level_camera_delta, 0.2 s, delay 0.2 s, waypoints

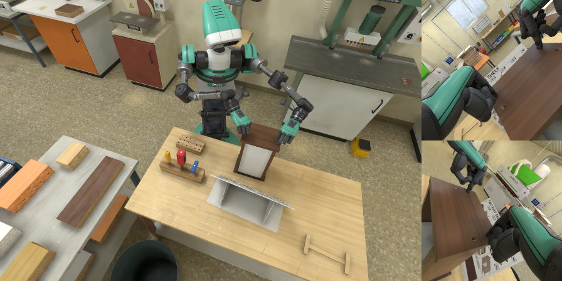R 206 857 690, 18 94 -29, 49 -34 -80, 0, tips 21 44 81, 17 47 124, 6 44 74, -10 40 66, -22 39 60. L 365 857 639, -21 94 -27, 59 35 73, 0, tips 21 -44 80, 17 -46 124, 6 -44 74, -10 -40 66, -22 -39 60. Base. Camera 1209, 2 80 60, 100 -3 0

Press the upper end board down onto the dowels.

R502528494504500503500t501500500i500499500m500500500r500500501l500499500 L500516502504501499500t500500500i499493501m500500500r500500500l501501501 B500500500
